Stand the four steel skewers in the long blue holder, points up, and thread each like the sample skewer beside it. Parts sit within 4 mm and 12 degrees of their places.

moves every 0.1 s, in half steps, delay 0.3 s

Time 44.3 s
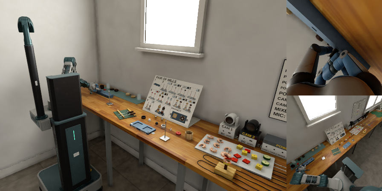C519 R373664773562548562429500571021t500480657i477500598m500520658r514500632e319572705

Re488502490
R492496493
R478488476500502500500
R461482458499508502500
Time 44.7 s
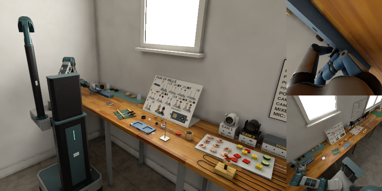C519 R373664773562547562429500571021t500480657i477500598m500520658r514500632e317572704

R444482438494520506500
R429484425491530510500
R426488416489540513500
R430492409488548517500
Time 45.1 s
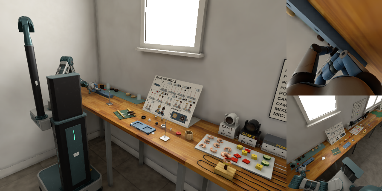C519 R367662767564549560432499573021t500480657i477500598m500520658r514500632e309568699

R438492405490552520500
R454492400489554522500
R475494394490558524500
R501494391494560525500
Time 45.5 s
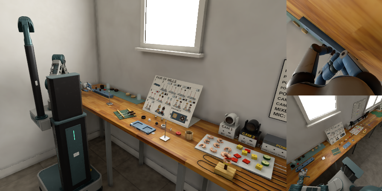C519 R351660746572561533459499591021t500480657i477500598m500520658r514500632e294563689

R526496391496558526500
R547498395498554527500
R563498400499552525500
R570498405502550521500
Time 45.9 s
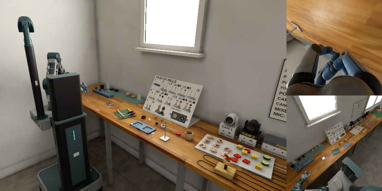C519 R349659726568573506493498600021t500480657i477500598m500520658r514500632e294557680

R574500406504548520500
R576500406506546521500
R574498406509546519500
R573498408510546520500e551492466
